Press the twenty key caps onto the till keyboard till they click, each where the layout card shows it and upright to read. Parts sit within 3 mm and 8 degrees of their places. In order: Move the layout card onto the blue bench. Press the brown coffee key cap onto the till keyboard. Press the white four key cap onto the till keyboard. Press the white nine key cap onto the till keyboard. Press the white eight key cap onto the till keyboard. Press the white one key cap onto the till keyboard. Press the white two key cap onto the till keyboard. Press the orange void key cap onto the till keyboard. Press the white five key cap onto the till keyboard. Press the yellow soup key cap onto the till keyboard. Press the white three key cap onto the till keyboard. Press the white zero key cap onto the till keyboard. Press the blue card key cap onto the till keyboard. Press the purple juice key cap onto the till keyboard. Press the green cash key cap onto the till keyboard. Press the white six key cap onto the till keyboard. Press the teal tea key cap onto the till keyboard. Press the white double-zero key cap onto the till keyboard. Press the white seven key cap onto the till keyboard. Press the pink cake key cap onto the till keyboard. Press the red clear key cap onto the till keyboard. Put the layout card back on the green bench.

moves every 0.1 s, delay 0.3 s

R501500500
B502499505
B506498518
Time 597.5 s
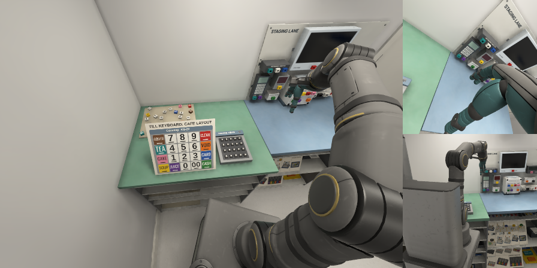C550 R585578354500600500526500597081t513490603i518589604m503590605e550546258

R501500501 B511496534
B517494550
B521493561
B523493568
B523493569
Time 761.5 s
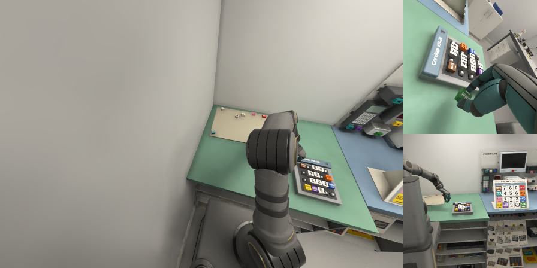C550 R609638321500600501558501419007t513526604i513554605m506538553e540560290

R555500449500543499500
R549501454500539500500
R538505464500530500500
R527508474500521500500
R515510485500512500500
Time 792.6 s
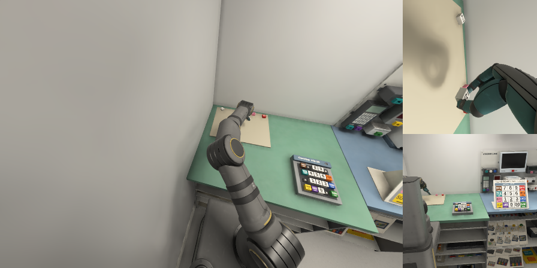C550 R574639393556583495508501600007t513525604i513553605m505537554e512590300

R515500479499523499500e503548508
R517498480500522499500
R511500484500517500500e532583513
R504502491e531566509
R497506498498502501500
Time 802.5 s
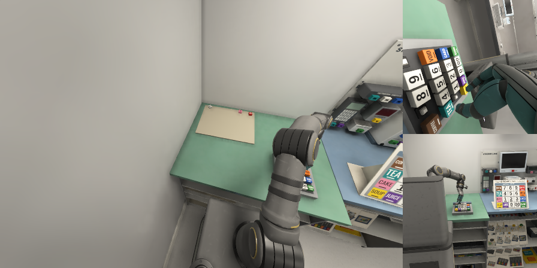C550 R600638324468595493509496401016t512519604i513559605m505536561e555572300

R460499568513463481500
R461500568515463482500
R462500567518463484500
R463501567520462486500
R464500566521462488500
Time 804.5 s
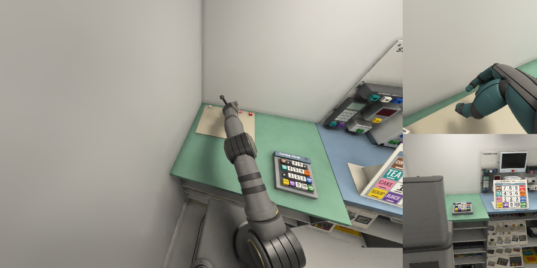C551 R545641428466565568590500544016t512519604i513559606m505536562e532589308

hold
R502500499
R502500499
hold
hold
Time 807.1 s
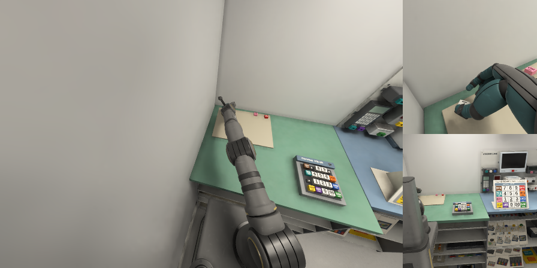C551 R542649435466565568589500545020t512517604i513562606m505536562e537605313

R501504500
hold
hold
hold
hold
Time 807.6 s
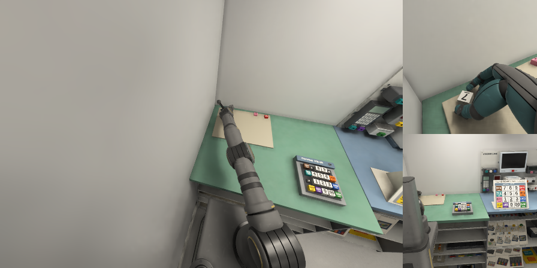C551 R542653435466564568589500545020t512517604i513562606m505536562e537608313

hold
R500499500
R499499500
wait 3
Rt501502500i500498500
R501500499t501507500i500493500
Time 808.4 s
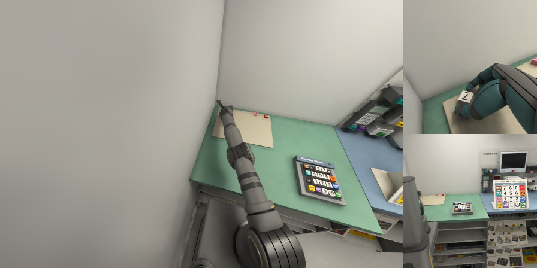C551 R542653435466564568589500545020t512517604i513562606m505536562e537609313

Rt500512500i500487500
Rt500505499i500495499
R501495500t501515496i502485495m500500498
R501490500t503526490i505476489m500500497
R501484500t504532485i506471485
R502479498m500500497
R507475493500504500500i506470485
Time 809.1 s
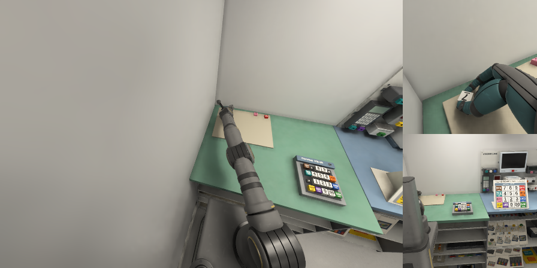C551 R542652435466564568589500545008t513525604i513554605m505536561e537608313

R515472486500508500500m500500497
R527474475500515500500
R538478465500521500500
R548486455500527500500m500500498
R554493450500530500500
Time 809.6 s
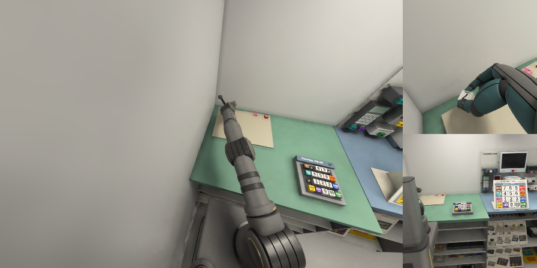C551 R546642431471564571593500537006t513526604i513554605m505537557e532595310

R556498448500532500500
R557500449499533500500m500501498
R557503449499533500500
R556508450499532500500e496502499
R553515453500531500500e500507503
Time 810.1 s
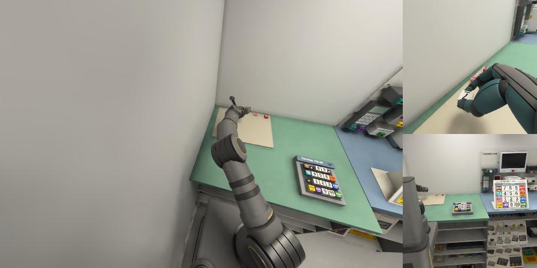C550 R570638410504564577600501494007t513526604i513554605m506537554e520586303

R548519458500528500500
R539519467499522499500
R527515476499516499500
R516513486
R507511494500504500500
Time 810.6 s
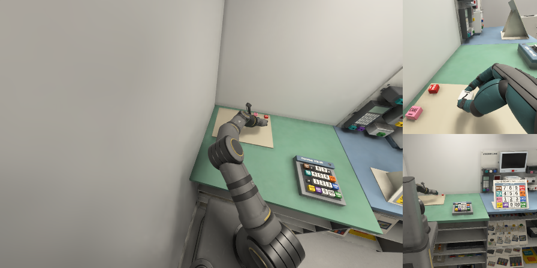C551 R593644390536564568588501452007t513526604i513554605m506538553e520589304

hold
R500503500
hold
hold
hold
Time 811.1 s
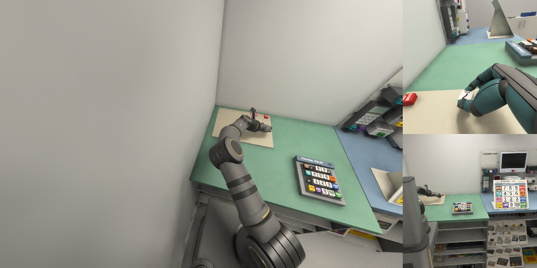C551 R597649386542564564584500445007t513526604i513554605m506538553e520592305

R502504501499502500500
R502508502498503499500
R502512501
R501512500
R501509499
R501506500
R501503500
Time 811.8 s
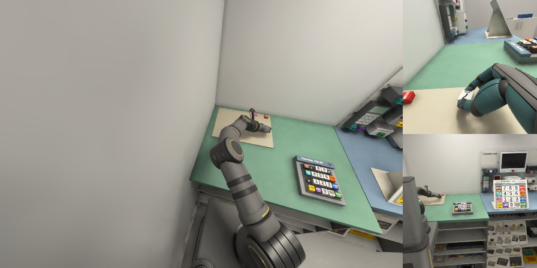C551 R598652387544565562582498443007t513526604i513554605m506538553e521595307

hold
hold
Rt502523491i504476490
R501501500t500508498i501491498
Rt500499500i500501500
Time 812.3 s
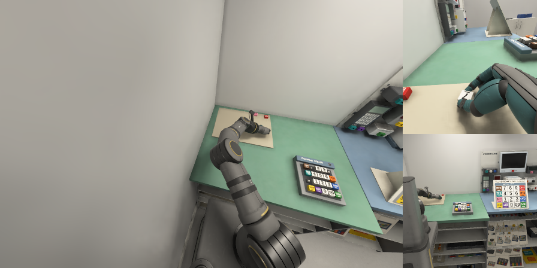C550 R598654387544565562582498443008t513526604i513555605m506538553e521596307

R501500500t500499500i500501500
R501495500t500499500i500501500
R501488500t500498500i500502500
R501482500t500497500i500503500
R500481499498500501500t500497499
R499486497489499507500t500497500i500501500m500499503
R498491494480499514500m500499506
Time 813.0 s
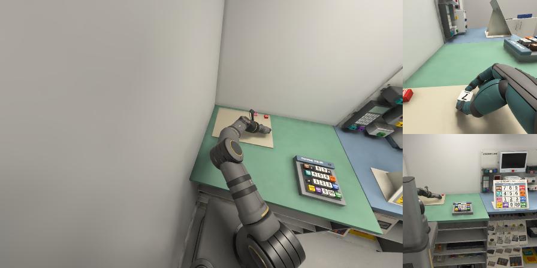C551 R598651387544565562582498443013t513522604i513558605m506538553e521594306

R497495492474498520500m500499506
R496498492474498521500m500500505
R497499495482498515500m500500504
Rm500500502
Rm500500502
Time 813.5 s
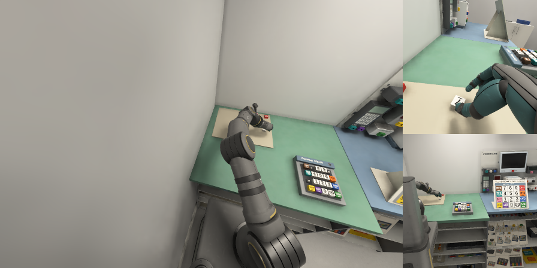C550 R596648384528587541583499445016t513519604i513559606m506536560e532585307

hold
R501499500500500500500
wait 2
R501500499
hold
R504502504t500497500i500503500
R510506513
R512509516
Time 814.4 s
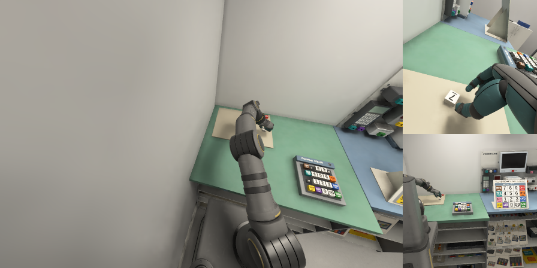C551 R595648383522591534584500446016t513519604i513559606m506536563e536585308

R508510511
R503509504500500500500
R501509500
R501508499
hold
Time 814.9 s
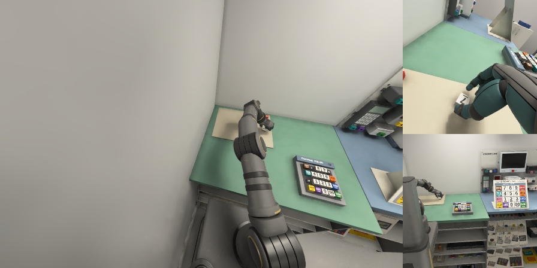C551 R598652387522591534584500446020t513517604i513562606m506536563e541592311

hold
R500500500
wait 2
R501500500t500506500i500494500
Rt500511500i500488500
Rt499512500i500488500
Rt500508499i501492498m500500499
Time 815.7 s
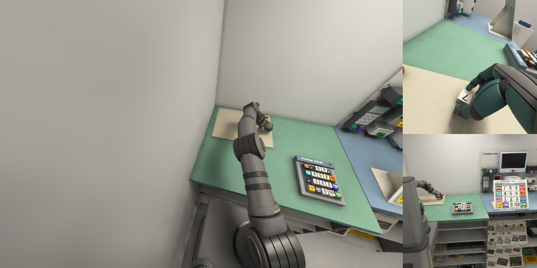C551 R598654387522591534584500446018t513518604i513561606m506536563e540593311

R500496500t502518493i503482492m500500498
R500491500t504529487i506471485m500500497
R501484500t504531485i506471484
R502479498500501500500t504532485i506470484m500500497
R505475491500505500500
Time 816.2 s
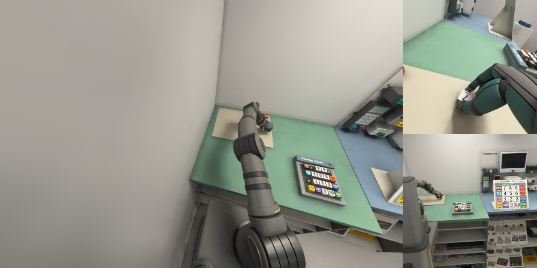C551 R598653387522591534584500446008t513524604i513553605m506536561e541592311

R510472481500510500500m500500497
R517474467500518500500i506470485
R524479454499525500500
R530487443499532500500m500500497
R534494436499536501500
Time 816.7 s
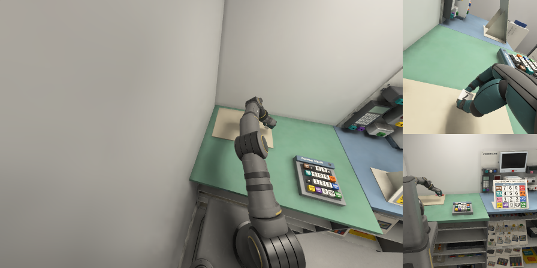C551 R601643383525591533580500439007t513525604i513553605m506536557e541586309

R536499433499539500500
R537500432499539500500
R537501432499539500500t503530485i506469484m500501499
R537500432499539500500
R535500437499537500500
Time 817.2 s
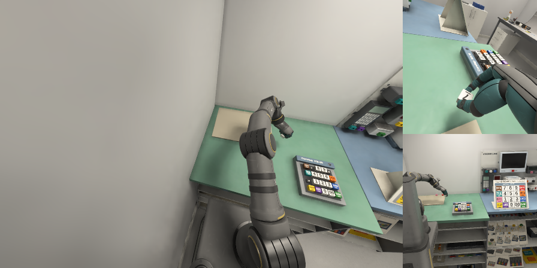C550 R615638357537592516540500408007t513526604i513553605m506536554e545581307

R531501443499533500500
R524505456500526500500
R518508468500518500500
R510510482500510500500
R505510492
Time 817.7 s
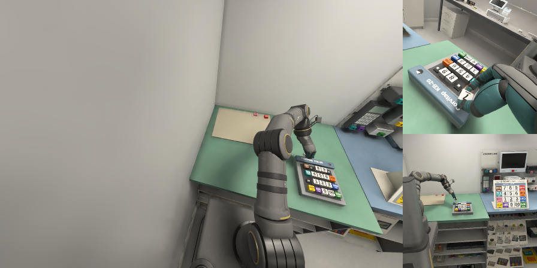C550 R630639328540592494485500401007t513526604i513554605m506537553e557581306

R501507498
hold
hold
hold
hold
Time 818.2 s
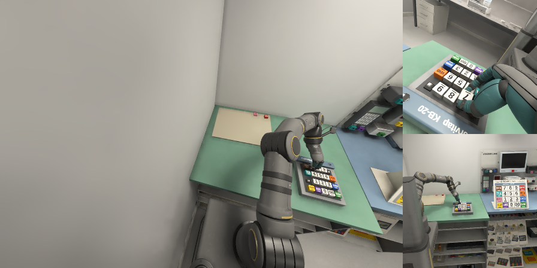C551 R633643321539592489472500404007t512526604i513554605m506537553e559583306

hold
R500500500
Rt505530486
hold
R500500500
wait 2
R500504499499501501500
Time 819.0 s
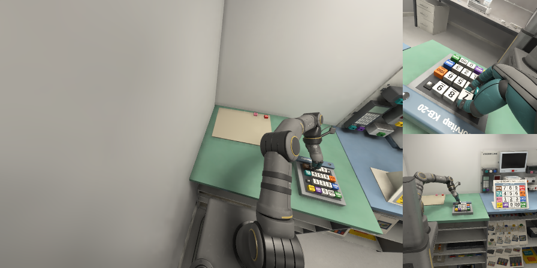C550 R633643321539592489473500404007t513526604i513553605m506537553e559583306

R501507499499502502500
R501510500498502502500
R501510500497502502500
R500510500
R500509500497501501500
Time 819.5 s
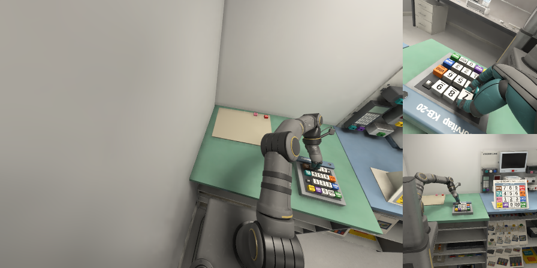C550 R633646321537592486471497404007t514526604i513553605m506537553e561585307

R500509501
R500510501
hold
R501508500
hold
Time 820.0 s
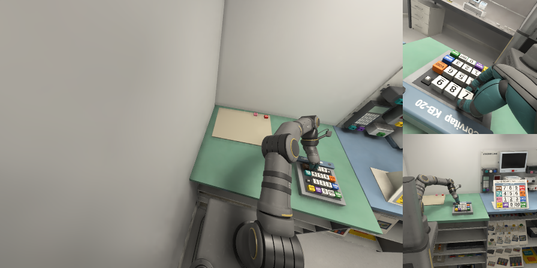C550 R633648321536592483470494405007t515526604i514554605m506537553e563589308

hold
R501503500t500516495i502483494
R501500500t501500500i500499500
R501499500t500499500i500501500
R501498500t500499500i500501500
R501494500t500498500i500501500
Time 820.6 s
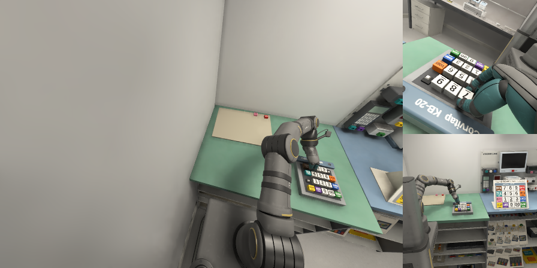C550 R633648321536592483470494405008t515526604i513554605m506537553e563588308

R501489500t500498500i500502500
R501483500t500497500i500503500
R500480501i501502500
R496480508500496498500t499497500i500501500m500499504
R491482518500490496500m500499506
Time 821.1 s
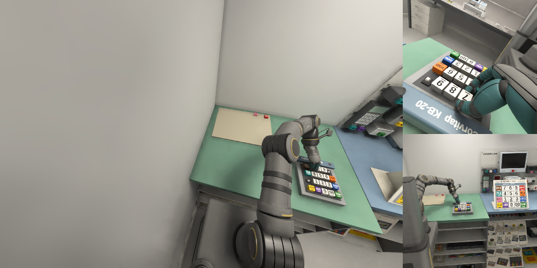C551 R633645321536592483470494405013t515522604i513558606m506537553e562587307

R483489533500482494500t498499500m500499506
R477495546500476492500m499500505
R472499557500471490500
R469500564501467489500
R467501567503465488500m500500501
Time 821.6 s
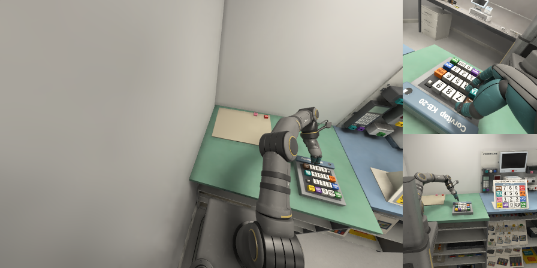C550 R628638331544589490487495401015t513520604i513559606m506536560e555584308

R467501567505464488500
R468501567506464489500
R469501567507463490500
R469501567508463490500
R469502567509463491500
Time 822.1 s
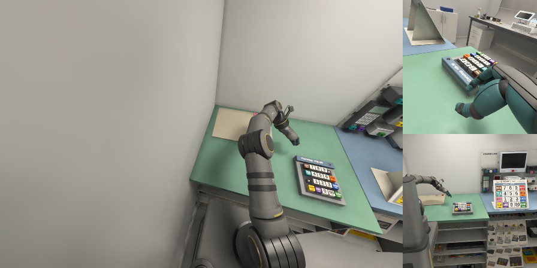C551 R616638359556581518534497406015t513520604i513559606m505536562e539586309

R470508567510463492500
R472515567511464493500
R474521563511466495500
R477522556511469497500
R483519544509475498500
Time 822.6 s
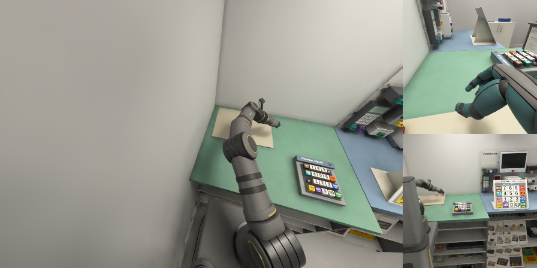C550 R602640390545569557579499439015t513520604i513559606m505536562e530591309

R489515532507482499500
R495509518504490499500
R499504507502495500500
R501500501
hold
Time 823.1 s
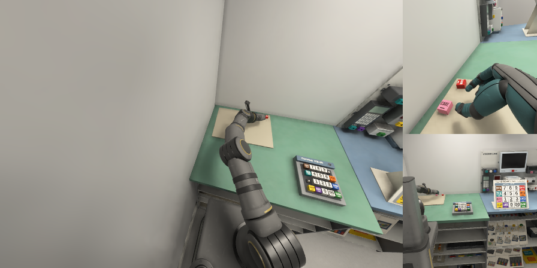C551 R592648412521558578596500474015t513520604i513559606m505536562e531600311

hold
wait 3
R502499499
hold
hold
hold
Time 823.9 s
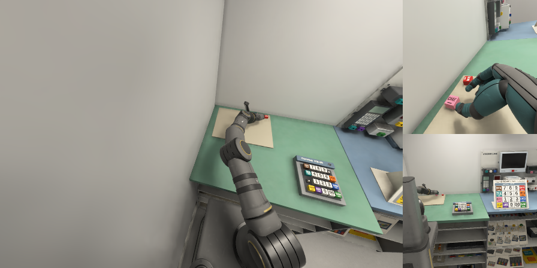C551 R592649413519558579597500476015t513520604i513559606m505536562e531600311

R503502511500501500500t500497501i500503500
R506504523
R508507529500502500500
R506507520t500499500
R503508509
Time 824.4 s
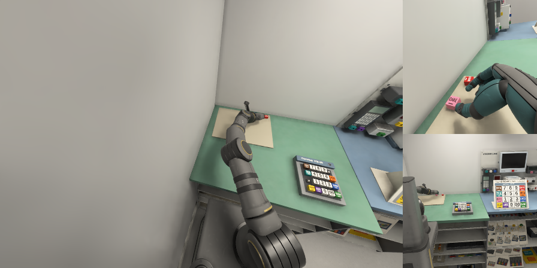C550 R593649417520558579597500475019t513518605i513561606m505536562e535603313

R500508502
R500509500
R501506500
hold
hold
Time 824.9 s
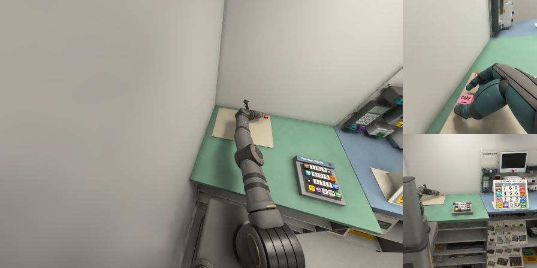C551 R594653422521558579597500474020t513517605i513562606m505536562e547614314

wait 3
R500500500
hold
R500500500
hold
hold
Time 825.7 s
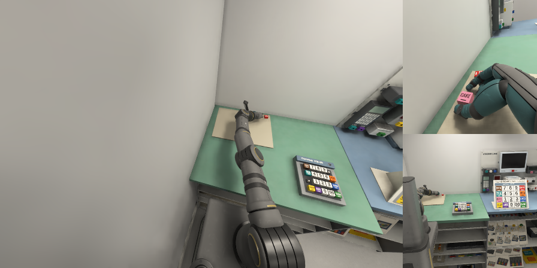C551 R594654422521558579597500474020t513517605i513562606m505536562e548615314

Rt500503500i500497500
R500500500t500509500i500491500
Rt500511500i500489500
Rt500510498i500490498
R501496499t502520493i503480492m500500498
R501491499t503530486i505471485m500500497
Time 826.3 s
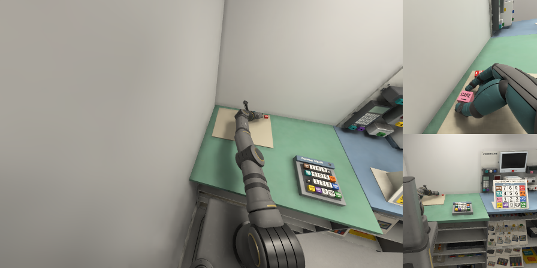C551 R594654422521558579597500474010t513523605i513555606m505536562e548616314

R500483499t504532485i506470484
R500478498i505470484m500500497
R498474491
R495472481m500500497
R490478465
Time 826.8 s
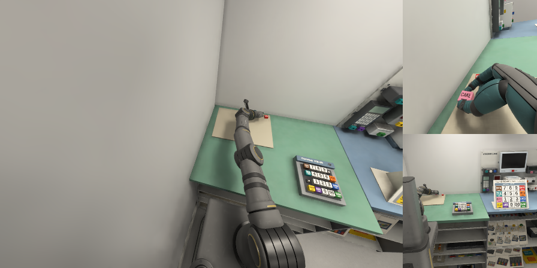C551 R594649422521558579597500474007t513525604i513553605m505536559e545611314

R487488453500499500500
R486503446m500500498
R487513446
R489516454
R492514465m500501498e470502483
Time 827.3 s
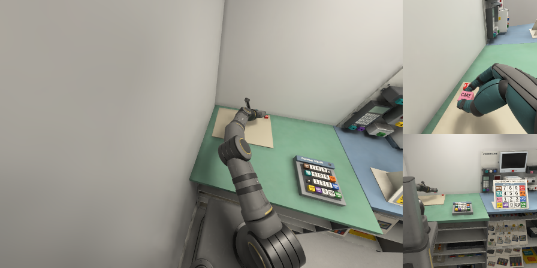C550 R589642407519557580597500476007t513525604i513553605m505536555e524592307

R496512480500500500500e481508491
R499511492e490511497
R501508498e497508501
Re499505501
hold
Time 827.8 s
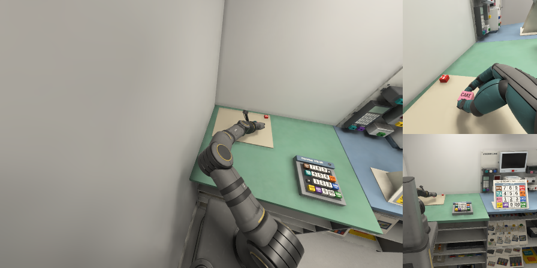C550 R586648393519557580597500476007t513525604i513553605m505537553e511593300

hold
hold
R501503501499501500500
R501507502499502499500
R501511502
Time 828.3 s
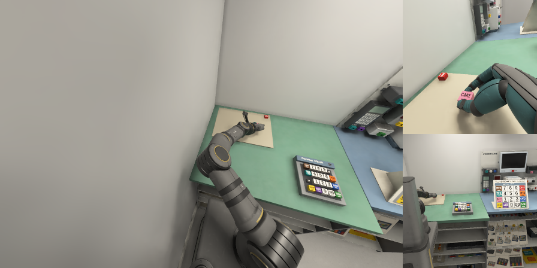C551 R586649393519557580597500476007t513525604i513553605m505537553e511594300

R501511501
R501509500
R501506500
hold
hold
